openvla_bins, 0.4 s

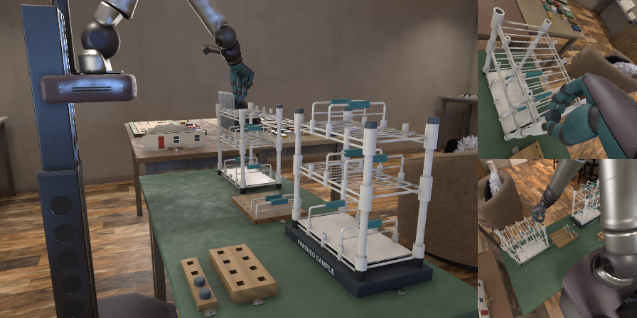R 1 -244 1414, 1 97 23, 50 -21 84, 17, tips 15 31 124, 24 61 125, 7 64 125, -10 42 56, -22 42 51. Base. Camera 481, -1 -97 -23

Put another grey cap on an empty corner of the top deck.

140 80 188 127 107 123 5 128 128 128 128 128 128 128 128 128 128 128 128 128 128 128 128 128 128
